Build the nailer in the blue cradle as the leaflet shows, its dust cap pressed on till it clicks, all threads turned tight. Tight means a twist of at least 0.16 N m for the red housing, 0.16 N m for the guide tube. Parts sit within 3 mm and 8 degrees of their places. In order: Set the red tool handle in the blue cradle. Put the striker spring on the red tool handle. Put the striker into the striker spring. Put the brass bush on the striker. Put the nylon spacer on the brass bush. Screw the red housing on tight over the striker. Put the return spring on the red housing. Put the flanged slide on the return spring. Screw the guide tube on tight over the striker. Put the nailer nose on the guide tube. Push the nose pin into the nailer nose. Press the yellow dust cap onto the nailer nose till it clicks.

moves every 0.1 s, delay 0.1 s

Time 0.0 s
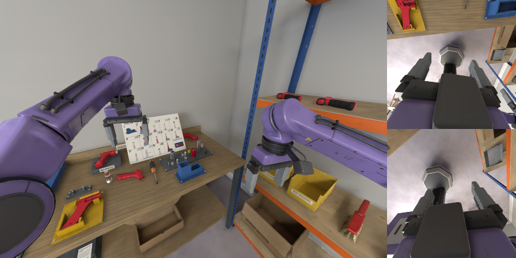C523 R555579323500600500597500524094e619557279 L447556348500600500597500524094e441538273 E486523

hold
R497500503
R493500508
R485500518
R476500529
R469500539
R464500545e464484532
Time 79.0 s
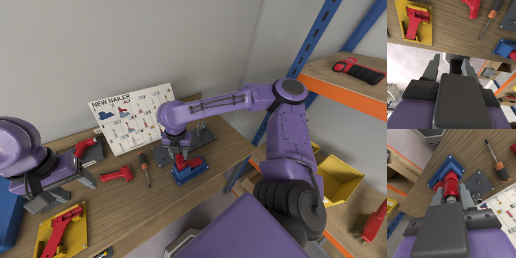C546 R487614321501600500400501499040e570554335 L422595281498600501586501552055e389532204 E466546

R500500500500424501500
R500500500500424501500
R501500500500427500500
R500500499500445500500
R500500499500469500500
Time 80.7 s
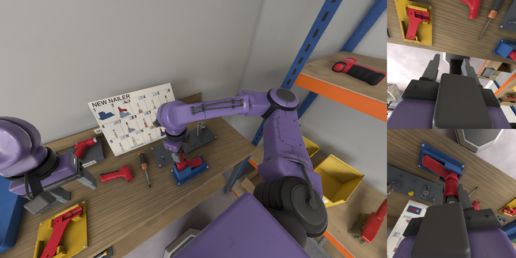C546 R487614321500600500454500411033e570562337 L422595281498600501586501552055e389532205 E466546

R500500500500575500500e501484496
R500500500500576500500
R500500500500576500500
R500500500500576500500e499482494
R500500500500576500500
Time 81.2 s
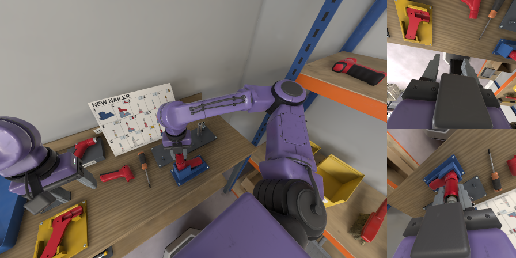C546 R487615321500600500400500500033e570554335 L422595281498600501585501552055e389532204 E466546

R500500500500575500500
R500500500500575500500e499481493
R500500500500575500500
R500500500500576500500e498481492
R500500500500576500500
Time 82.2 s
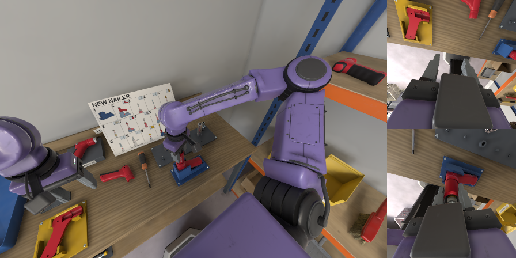C546 R487615321500600500560500580033e568536327 L422595281498600501585501552055e389532205 E466546

R500500500500576500500
R500500500500575500500e488472478
R500500500500575500500
R500500500500575500500e484471473
R500500500500574500500
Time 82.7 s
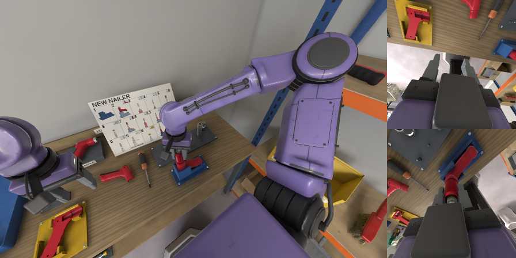C546 R487615321500600500598500481033e563524318 L422595281498600501586501552055e389532205 E466546

R500500500500556500500e485480478
R500500500500532500500
hold
hold
hold
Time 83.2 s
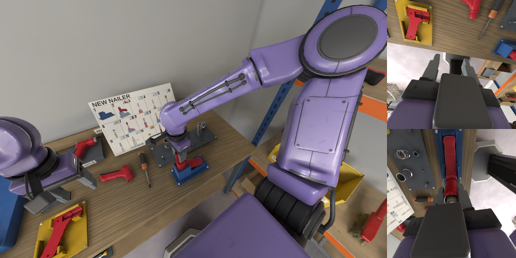C546 R487615321500600500561500421033e558516310 L422595281498600501586501552055e389532205 E466546

R500500500500499500510
R500500500500499500507
hold
hold
R500500500500499500500
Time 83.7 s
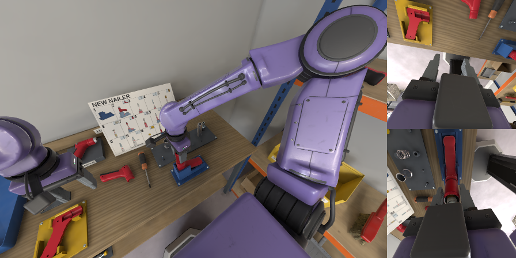C546 R487615321500600500561500421040e558516310 L422595281498600501585501552055e389532204 E466546

R500500500500480500500
R500500500500456500500e512518519
R500500500500435500500e517527528
R500500500500427500500
R501500501500425500500e516531528
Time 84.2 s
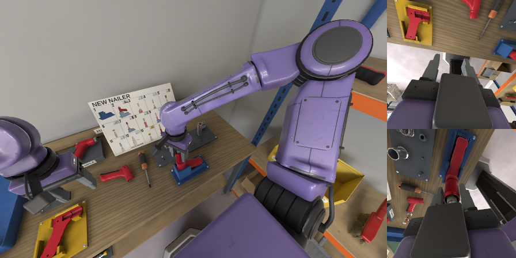C546 R487615321500600500592500461040e561520315 L422595281498600501586501552055e389532205 E466546

R500500500500425500500
R500500500500425500500e512532523
R500500500500425500500
R500500500500425500500e509529518
R500500500500425500500
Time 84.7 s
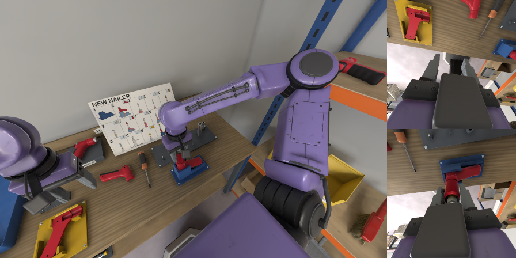C546 R487614321500600500576500565040e567533325 L422595281498600501586501552055e389532204 E466546

R500500500500425500500e505526515
R500501500500425500500
R500500500500424500500
R500500500500424500500e503522510
R500500500500424500500
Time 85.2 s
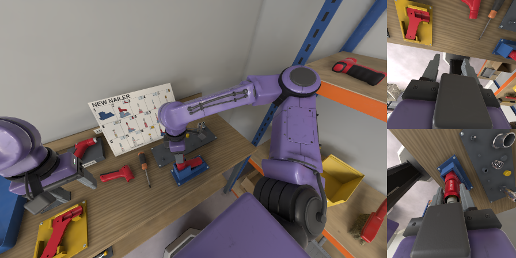C546 R487615321500600500475500597040e569544331 L422595281498600501586501552055e389532204 E466546

R500500500500425500500
R500500500500425500500e502520507
R500500500500425500500
R500500500500425500500
R500500500500425500500e501519506
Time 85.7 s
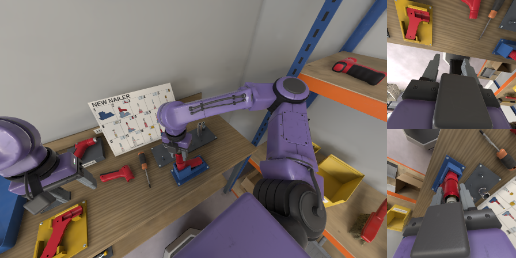C546 R487615321500600500402500521040e570552334 L422595281498600501585501552055e389532204 E466546

R500500500500424500500
R500501499500426500500
R500500500500444500500
R500500500500469500500
hold
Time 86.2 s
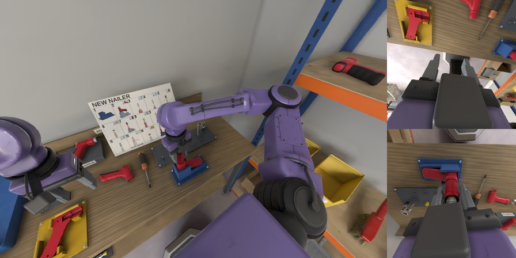C546 R487615321500600500427500432040e569559336 L422595281498600501585501552055e389532204 E466546

hold
hold
R500500500500500500460
hold
hold
hold
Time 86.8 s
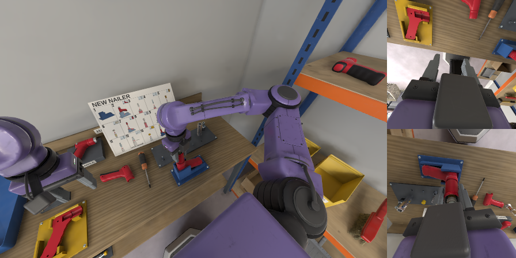C546 R487615321500600500434500425033e569560336 L422595281498600501585501552055e389532204 E466546

R500500499500502500500
R500500499500520500500e501500500
R500500500500544500500
R500500500500564500500
R500500500500573500500e500482495
R500500499500575500500
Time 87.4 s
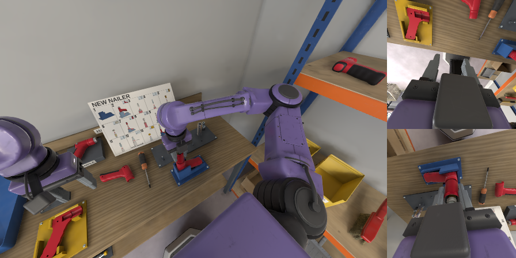C546 R487615321500600500410500457033e569558336 L422595281498600501586501552055e389532204 E466546

R500500499500576500500e501484495
R500500500500576500500
R500500500500576500500
R500500500500576500500e499481493
R500500500500575500500
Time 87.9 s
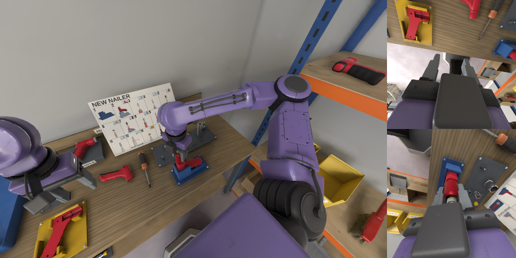C546 R487615321500600500421500562033e569550333 L422595281498600501585501552055e389532204 E466546

R500500500500575500500e498481492
R500500500500575500500
R500500500500576500500e496478489
R500500500500576500500
R500500500500576500500e494477487
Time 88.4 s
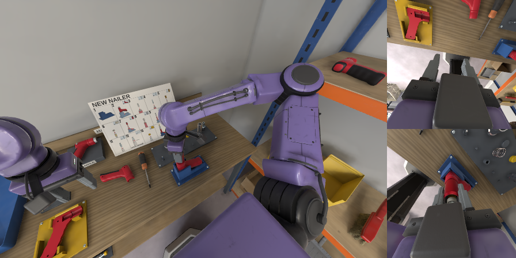C546 R487615321500600500520500598033e569541329 L422595281498600501585501552055e389532205 E466546

R500500500500575500500
R500500500500575500500e491474483
R500500500500575500500
R500500500500576500500e488471478
R500500500500576500500
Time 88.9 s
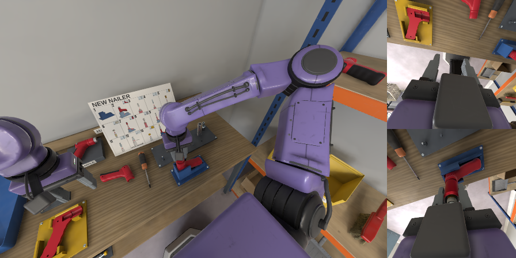C546 R487615321500600500593500536033e566530323 L422595281498600501585501552055e389532205 E466546

R500500500500576500500e484471474
R500500500500574500500
R500500500500555500500
R500500500500531500500
hold
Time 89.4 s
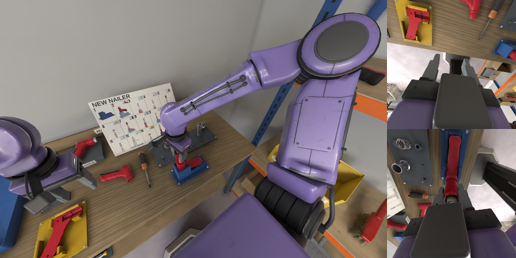C546 R487615321500600500568500427033e559517311 L422595281498600501585501552055e389532205 E466546

hold
hold
R501500500500500499510
R501500500500500500507
Re502502502
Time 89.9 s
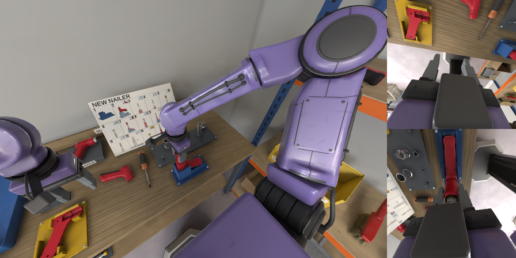C546 R487615321500600500561500421043e558516310 L422595281498600501586501552055e389532204 E466546

hold
R500500500500490500500
R500500500500468499500e508513515
R500500500500445499500
R500500500500430500500e517530529
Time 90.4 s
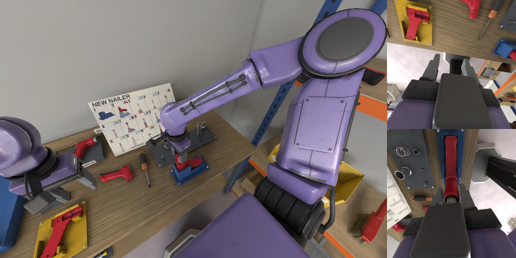C546 R487615321500600500570500428040e559518312 L422595281498600501585501552055e389532205 E466546

R500500501500425500500
R500500500500425500500e515533527
R500500500500425500500
R500500500500425500500e511531521
R500500500500425500500
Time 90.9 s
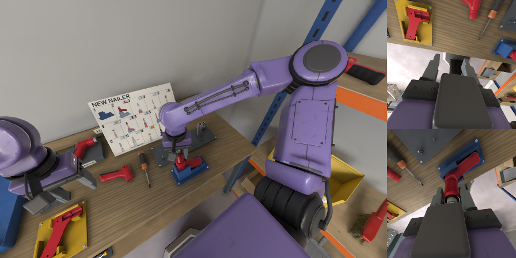C546 R487615321500600500597500526040e565530323 L422595281498600501586501552055e389532204 E466546

R500500500500425500500e507527516
R500500500500425500500
R500500500500424500500e505526514
R500500500500424500500
R500500500500425500500e503524511
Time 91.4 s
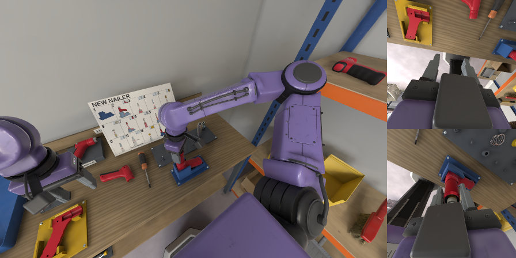C546 R487615321500600500520500598040e569541330 L422595281498600501585501552055e389532204 E466546

R500500500500425500500
R500500500500425500500
R500500500500424500500e501520507
R500500499500424500500
R500500500500425500500
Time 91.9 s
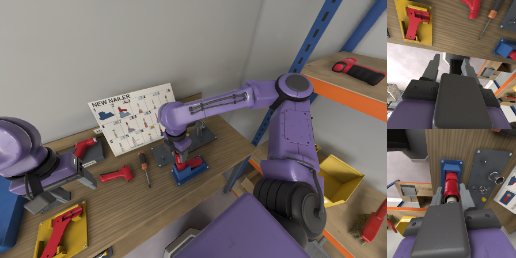C546 R487615321500600500421500561040e570550333 L422595281498600501585501552055e389532204 E466546

R500500500500425500500e500519506
R500500500500425500500
R500500500500424500500
R500500500500434500500
R500501500500457500500
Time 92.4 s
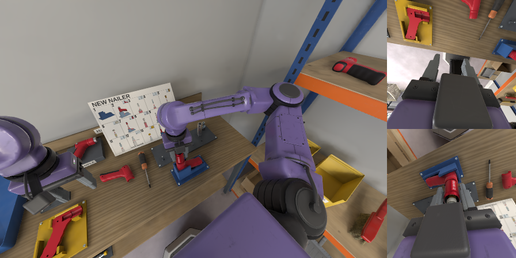C546 R487615321500600500410500456040e569558336 L422595281498600501586501552055e389532204 E466546

R500501500500480500500
R500500500
hold
hold
R500500499500500500460
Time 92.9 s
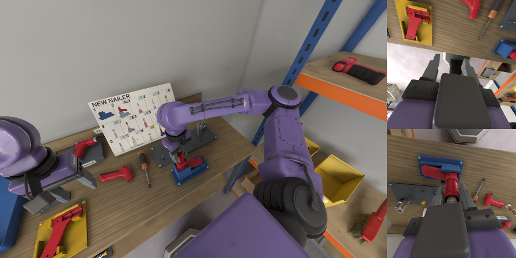C546 R487615321501600500434500425040e569560336 L422595281498600501585501552055e389532204 E466546

hold
hold
R500500500
R500500500500509500500e501503501
R500500500500532500500
R500500500500555500500
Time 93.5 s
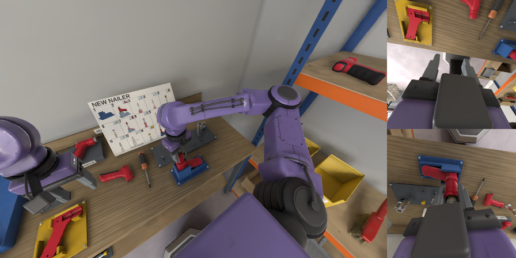C546 R487615321500600500432500426033e569560336 L422595281498600501585501552055e389532204 E466546

R500500500500570500500
R500500500500575500500e502484495
R500500500500576500500
R500500500500576500500
R501500500500575500500e500482494
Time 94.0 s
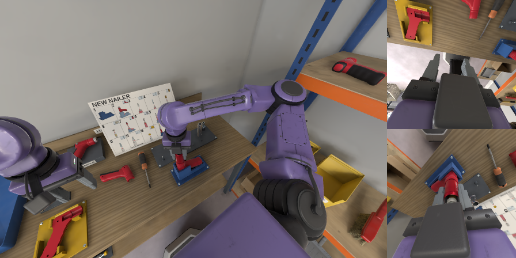C546 R487615321500600500401500511033e570554335 L422595281498600501585501552055e389532205 E466546

R501500500500575500500
R501500500500575500500e499482493
R500500500500576500500
R500500500500576500500e497480491
R500500499500576500500
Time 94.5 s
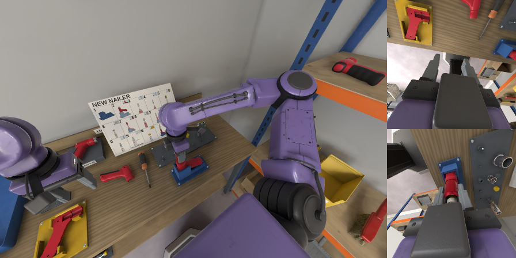C546 R487615321500600500465500594033e570546332 L423595281498600501586501552055e389532205 E466546

R500500499500576500500e495478489
R500500499500575500500
R500500500500575499500e493476487
R500500500499575499500
R500500500499576500500e490473483
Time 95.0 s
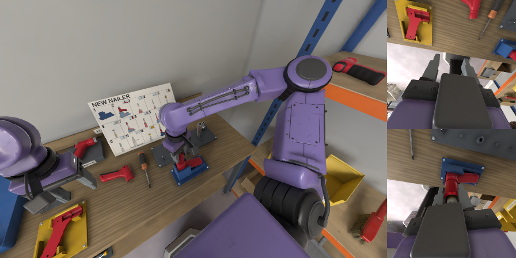C546 R487615321499600501569500572033e568536327 L422595281498600501585501552055e389532204 E466546

R500500499500576500500e489471480
R500500499500576500500
R500500499500575500500e485471475
R500500500499575500500
R500500500500566500500e484475475
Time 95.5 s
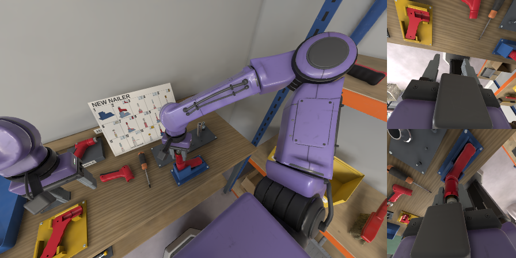C546 R487615321500600500595500470033e563524318 L422595281498600501585501552055e389532205 E466546

R500500500500544500500
hold
hold
hold
hold
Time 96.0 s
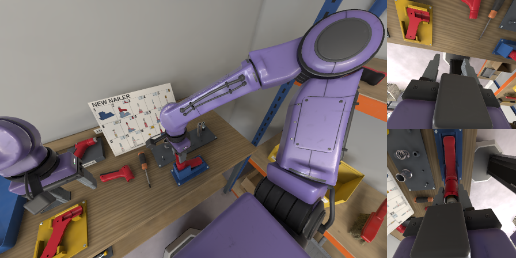C546 R487615321500600500561500421033e559517311 L422595281498600501585501552055e389532205 E466546

R500500500500500500510
R500500500500500500507
hold
hold
R500500500500490500500
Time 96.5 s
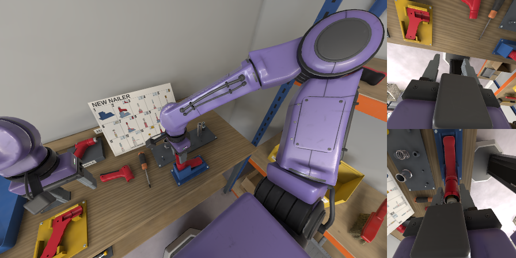C546 R487615321500600500561500421040e558517311 L422595281498600501586501552055e389532204 E466546

R500500500500468500500e509513514
R500500500500445500500
R501500500500430500500e517529528
R501500501500425500500
R500500500500425500500e514532526
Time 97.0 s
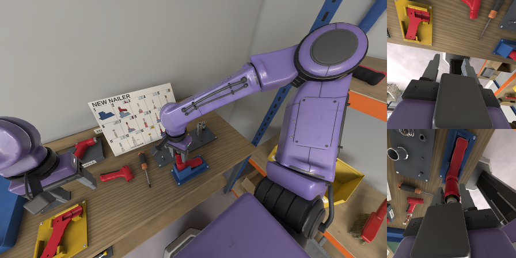C546 R487615321500600500592500461040e562523317 L422595281498600501586501552055e389532204 E466546

R500500500500425500500
R500500500500425500500e510531520
R500500500500425500500
R500500500500425500500e506528516
R500500500500425500500
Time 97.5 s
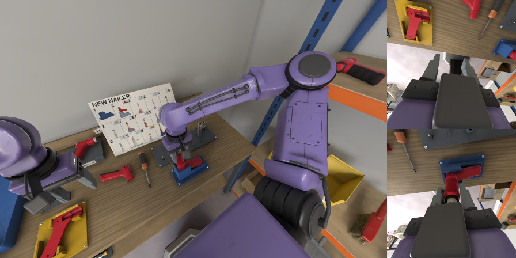C546 R487615321500600500583500556040e567536327 L422595281498600501586501552055e389532204 E466546

R500500500500424500500e504525513
R500500500500424500500
R500500500501424500500e503523510
R500500500501425500500
R500500500500425500500e502521508
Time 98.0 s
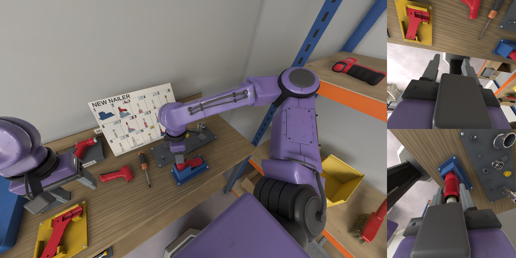C546 R487615321500600500475500597040e569546332 L422595281498600501586501552055e389532204 E466546

R500500500500425500500
R500500500500425500500e501521507
R500500500500425500500
R500500500500424500500
R500500500500424500500e500518505
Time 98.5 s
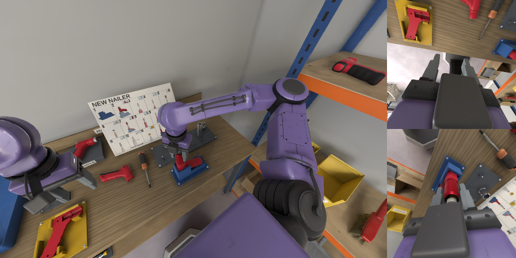C546 R487615321500600500402500521040e570554335 L422595281498600501586501552055e389532204 E466546

R500500500500424500500
R500500500500434500500
R500500500500457500500
R500500500500480500500
hold
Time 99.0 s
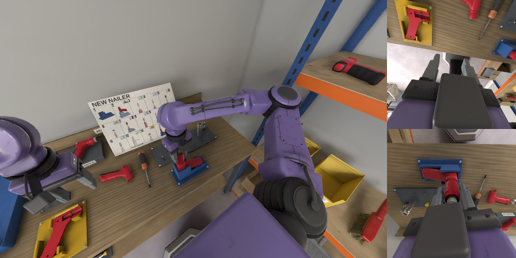C546 R487615321500600500430500429040e570560336 L422595281498600501586501552055e389532204 E466546

hold
hold
R500500500500500500460
hold
hold
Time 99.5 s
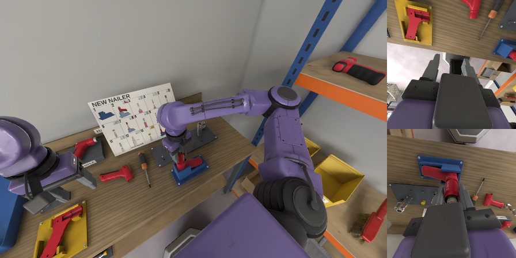C546 R487615321500600500433500425033e570560336 L422595281498600501585501552055e389532204 E466546

hold
R500500500500509500500
R500500500500531500500e501496499
R500500500500553500500
R500500500500567500500
R500500500500571500500e501485496
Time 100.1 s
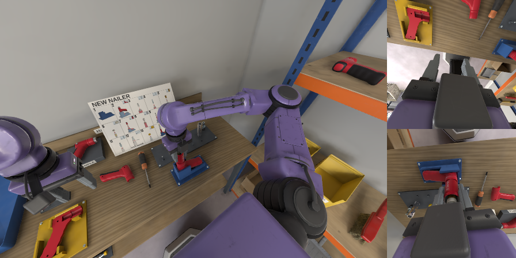C546 R487615321500600500415500447033e570559336 L422595281498600501586501552055e389532204 E466546

R500500499500572500500
R500500499500572500500
R500500500500572500500e499482494
R500500500500572500500
R500500500500572500500e499484494
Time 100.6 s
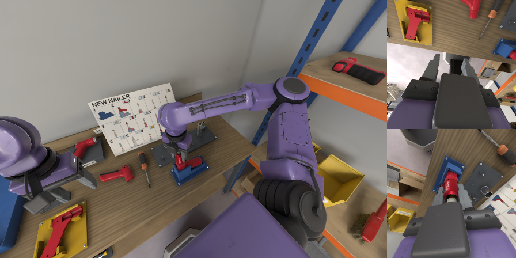C546 R487615321500600500412500547033e570552334 L422595281498600501585501552055e389532204 E466546

R500500500500573500500
R500500500500573500500e497483493
R500500500500572500500
R500500500500572500500
R500500500500572500500e494478489
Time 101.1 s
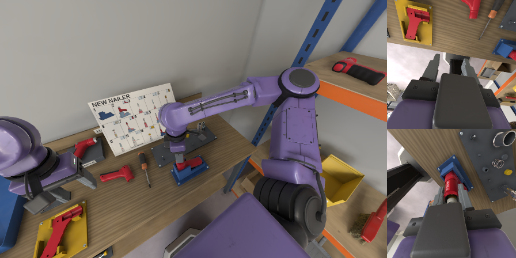C546 R487615321500600500499500600033e569544331 L422595281498600501585501552055e389532205 E466546

R500500500500572500500
R500500500500572499500e493477487
R500500500500572500500
R500500500500568500500e491476484
R500500500500558500500
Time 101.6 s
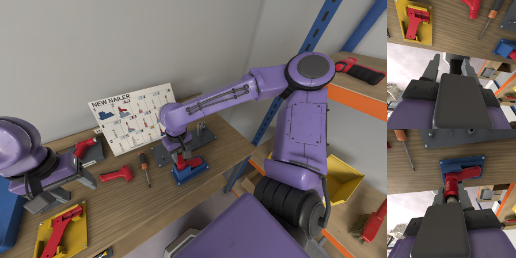C546 R487615321500600500581500559033e567534326 L422595281498600501585501552055e389532205 E466546

R500500500500546500500
R500500500500533500500e494488491
R500500500500523500500
R500500500500516500500
R500500500500511500500
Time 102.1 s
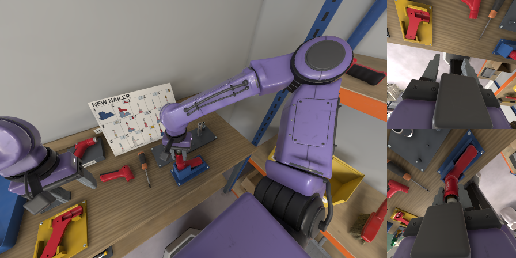C546 R487615321500600500599500487033e564527320 L422595281498600501586501552055e389532204 E466546

hold
hold
hold
R500500500500501500514
hold
